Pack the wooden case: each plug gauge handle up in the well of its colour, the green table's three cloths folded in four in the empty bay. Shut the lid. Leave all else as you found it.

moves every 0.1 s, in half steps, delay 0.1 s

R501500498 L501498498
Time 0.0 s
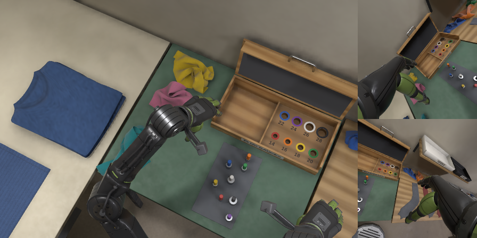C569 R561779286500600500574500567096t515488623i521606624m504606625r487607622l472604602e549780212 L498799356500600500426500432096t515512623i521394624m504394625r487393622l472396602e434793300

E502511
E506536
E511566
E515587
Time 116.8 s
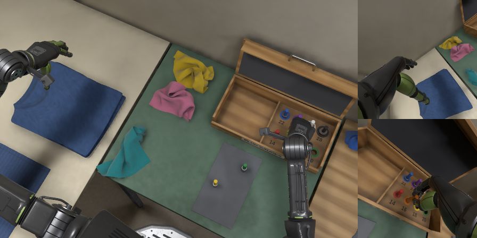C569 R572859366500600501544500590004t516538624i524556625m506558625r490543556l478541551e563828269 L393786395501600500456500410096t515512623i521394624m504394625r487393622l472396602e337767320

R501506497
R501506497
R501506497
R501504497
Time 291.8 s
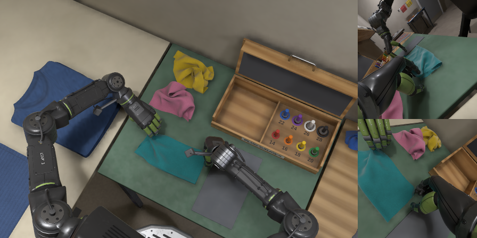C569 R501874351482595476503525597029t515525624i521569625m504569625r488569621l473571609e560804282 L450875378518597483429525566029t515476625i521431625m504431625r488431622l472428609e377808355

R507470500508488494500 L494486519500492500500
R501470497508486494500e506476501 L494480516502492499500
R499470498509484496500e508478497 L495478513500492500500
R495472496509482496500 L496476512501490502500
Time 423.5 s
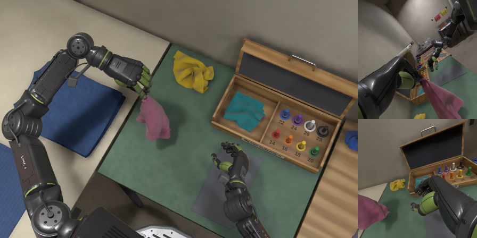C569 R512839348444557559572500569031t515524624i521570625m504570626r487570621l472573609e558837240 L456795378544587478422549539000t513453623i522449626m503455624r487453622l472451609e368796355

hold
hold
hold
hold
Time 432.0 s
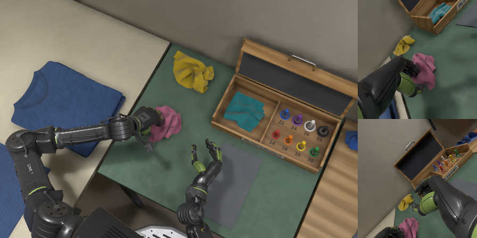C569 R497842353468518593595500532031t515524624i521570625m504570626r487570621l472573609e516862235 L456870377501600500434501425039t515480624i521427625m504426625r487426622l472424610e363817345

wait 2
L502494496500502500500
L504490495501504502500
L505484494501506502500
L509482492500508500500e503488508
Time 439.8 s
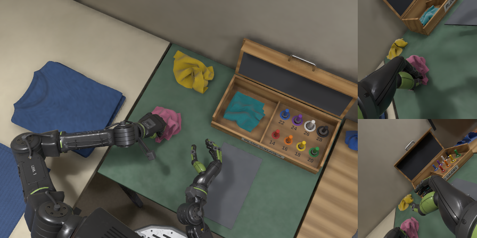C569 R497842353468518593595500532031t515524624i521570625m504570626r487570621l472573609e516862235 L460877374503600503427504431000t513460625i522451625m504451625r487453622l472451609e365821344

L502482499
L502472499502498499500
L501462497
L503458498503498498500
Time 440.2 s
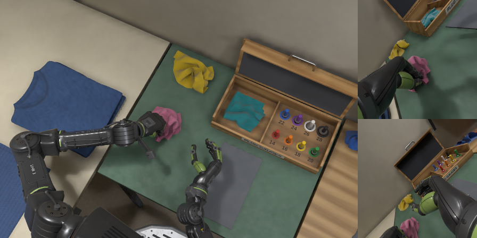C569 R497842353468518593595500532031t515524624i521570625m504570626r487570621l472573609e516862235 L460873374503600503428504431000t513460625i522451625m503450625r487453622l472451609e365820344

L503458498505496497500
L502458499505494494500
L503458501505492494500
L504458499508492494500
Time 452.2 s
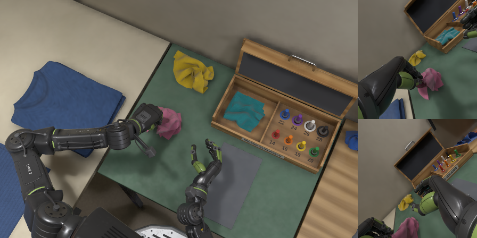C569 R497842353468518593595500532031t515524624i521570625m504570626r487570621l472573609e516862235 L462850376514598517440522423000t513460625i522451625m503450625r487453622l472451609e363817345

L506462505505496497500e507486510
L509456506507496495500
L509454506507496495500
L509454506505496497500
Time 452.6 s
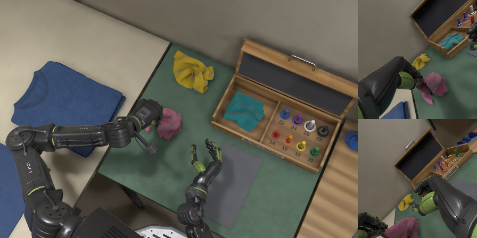C569 R497842353468518593595500532031t515524624i521570625m504570626r487570621l472573609e516862235 L463842378516597521442526423000t513460625i522451625m503450625r487453622l472451609e365814347

L509454506505496497500
L507454507507498495500
L507454507507496495500
L510452508507496495500
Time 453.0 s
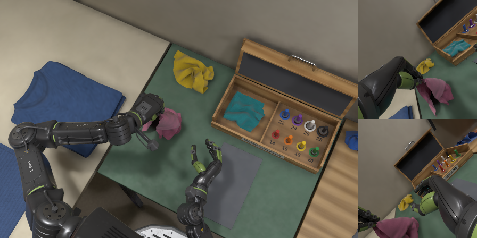C569 R497842353468518593595500532031t515524624i521570625m504570626r487570621l472573609e516862235 L465834379518595524445530422000t513460625i522451625m503450625r487453622l472451609e367812349

L510454508507496495500
L511456509508496497500
L511456509508496497500
L511454509507496495500
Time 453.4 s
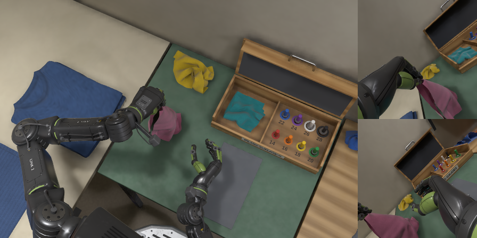C569 R497842353468518593595500532031t515524624i521570625m504570626r487570621l472573609e516862235 L467823382520593530448536422000t513460625i522451625m503450625r487453622l472451609e371811352

L510456510507494495500e516484513
L511456509507494495500
L511456509507496495500
L511456509508496497500
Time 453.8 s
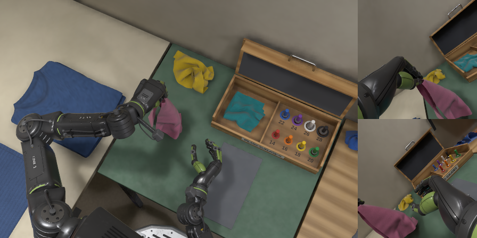C569 R497842353468518593595500532031t515524624i521570625m504570626r487570621l472573609e516862235 L469815385522591535452541422000t513460625i522451625m503450625r487453622l472451609e375808355

L511456509508496497500
L512456511507496495500
L511460509507496495500
L509466506505496497500
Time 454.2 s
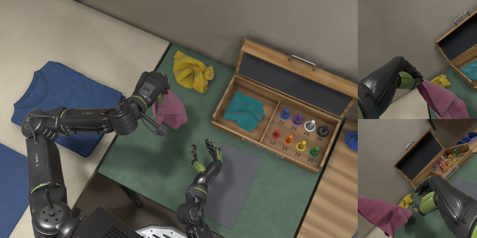C569 R497842353468518593595500532031t515524624i521570625m504570626r487570621l472573609e516862235 L472805388523588541456547423000t513460625i522451625m503450625r487453622l472451609e379805357

L505474504503496498500
L506480501503498498500
hold
hold
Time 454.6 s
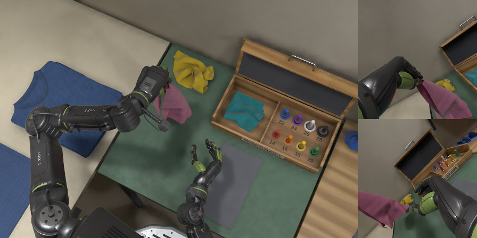C569 R497842353468518593595500532031t515524624i521570625m504570626r487570621l472573609e516862235 L473799390524587544459550424000t513460625i522451625m503450625r487453622l472451609e382803358

hold
hold
hold
hold
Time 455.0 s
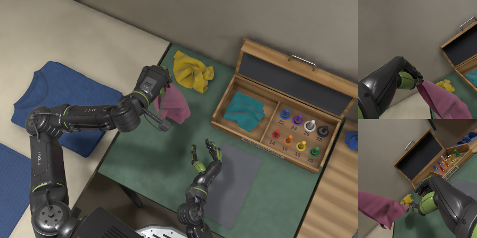C569 R497842353468518593595500532031t515524624i521570625m504570626r487570621l472573609e516862235 L473799390524586544459550424000t513460625i522451625m503450625r487453622l472451609e382803358

hold
hold
hold
L501496497
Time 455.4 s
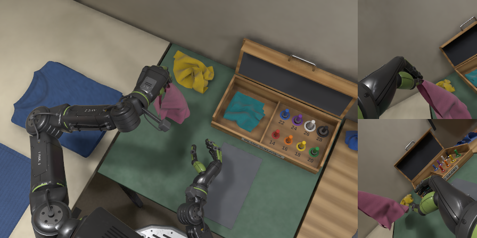C569 R497842353468518593595500532031t515524624i521570625m504570626r487570621l472573609e516862235 L473799390524586544459550424000t513460625i522451625m503450625r487453622l472451609e382803358

hold
hold
L501498497
hold
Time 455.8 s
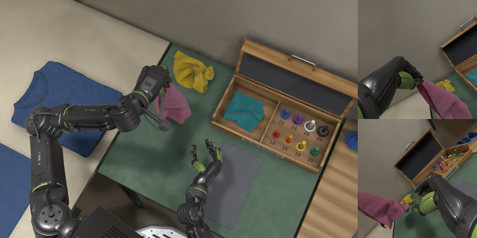C569 R497842353468518593595500532031t515524624i521570625m504570626r487570621l472573609e516862235 L473799390524586544459550424000t513460625i522451625m503450625r487453622l472451609e382803358

hold
hold
hold
hold
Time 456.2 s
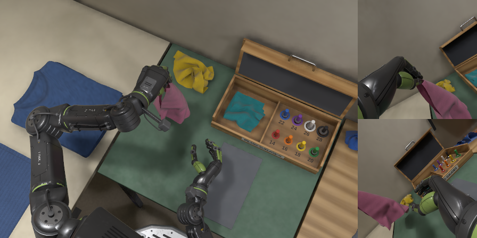C569 R497842353468518593595500532031t515524624i521570625m504570626r487570621l472573609e516862235 L473799390524586544459550424000t513460625i522451625m503450625r487453622l472451609e382803358

hold
hold
hold
hold
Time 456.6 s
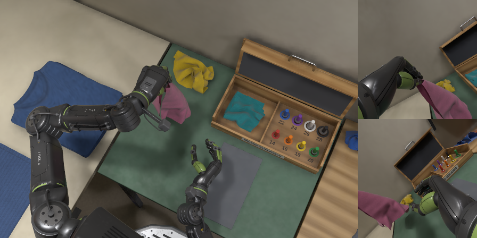C569 R497842353468518593595500532031t515524624i521570625m504570626r487570621l472573609e516862235 L473799390524586544459550424000t513460625i522451625m503450625r487453622l472451609e382803358

hold
hold
hold
hold
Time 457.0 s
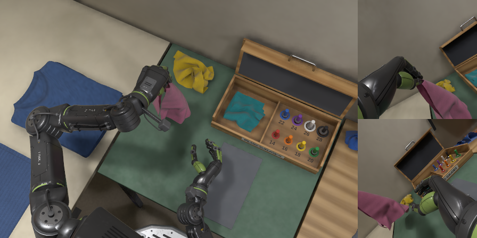C569 R497842353468518593595500532031t515524624i521570625m504570626r487570621l472573609e516862235 L473799390524586544459550424000t513460625i522451625m503450625r487453622l472451609e382803358

hold
hold
hold
hold
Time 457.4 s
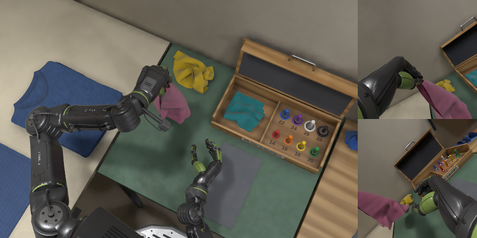C569 R497842353468518593595500532031t515524624i521570625m504570626r487570621l472573609e516862235 L473799390524586544459550424000t513460625i522451625m503450625r487453622l472451609e382803358

hold
hold
hold
hold
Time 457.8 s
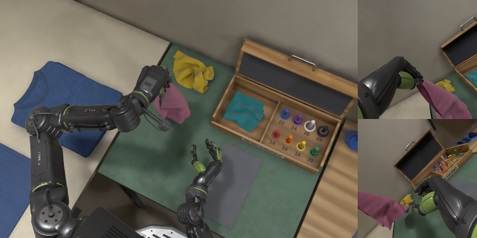C569 R497842353468518593595500532031t515524624i521570625m504570626r487570621l472573609e516862235 L473799390524586544459550424000t513460625i522451625m503450625r487453622l472451609e382803358

hold
hold
hold
hold
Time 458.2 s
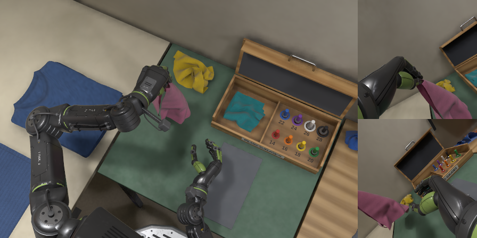C569 R497842353468518593595500532031t515524624i521570625m504570626r487570621l472573609e516862235 L473799390524586544459550424000t513460625i522451625m503450625r487453622l472451609e382803358

hold
hold
hold
hold
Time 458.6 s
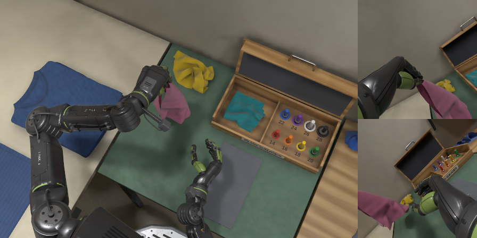C569 R497842353468518593595500532031t515524624i521570625m504570626r487570621l472573609e516862235 L473799390524586544459550424000t513460625i522451625m503450625r487453622l472451609e382803358

hold
hold
hold
hold
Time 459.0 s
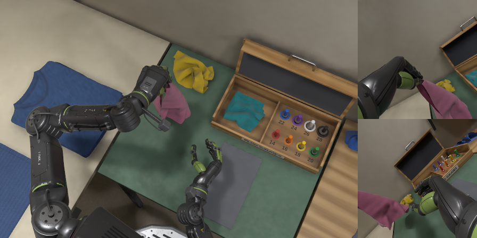C569 R497842353468518593595500532031t515524624i521570625m504570626r487570621l472573609e516862235 L473799390524586544459550424000t513460625i522451625m503450625r487453622l472451609e382803358

hold
hold
hold
hold
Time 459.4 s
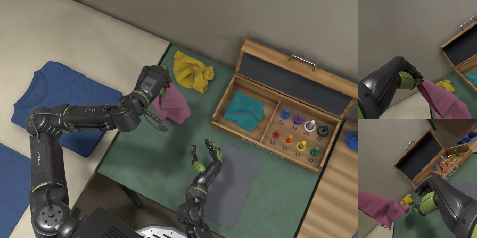C569 R497842353468518593595500532031t515524624i521570625m504570626r487570621l472573609e516862235 L473799390524586544459550424000t513460625i522451625m503450625r487453622l472451609e382803358

hold
hold
hold
hold
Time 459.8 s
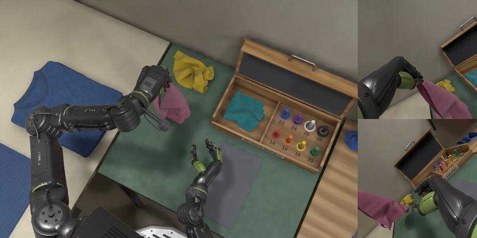C569 R497842353468518593595500532031t515524624i521570625m504570626r487570621l472573609e516862235 L473799390524586544459550424000t513460625i522451625m503450625r487453622l472451609e382803358

hold
hold
hold
hold
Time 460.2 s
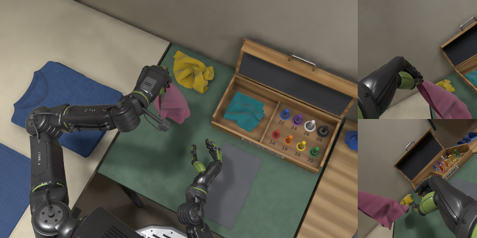C569 R497842353468518593595500532031t515524624i521570625m504570626r487570621l472573609e516862235 L473799390524586544459550424000t513460625i522451625m503450625r487453622l472451609e382803358

hold
hold
hold
hold
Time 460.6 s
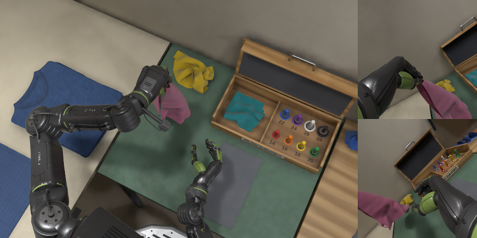C569 R497842353468518593595500532031t515524624i521570625m504570626r487570621l472573609e516862235 L473799390524586544459550424000t513460625i522451625m503450625r487453622l472451609e382803358

hold
hold
hold
hold
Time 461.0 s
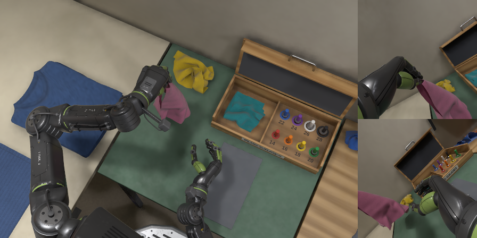C569 R497842353468518593595500532031t515524624i521570625m504570626r487570621l472573609e516862235 L473799390524586544459550424000t513460625i522451625m503450625r487453622l472451609e382803358

hold
hold
hold
hold
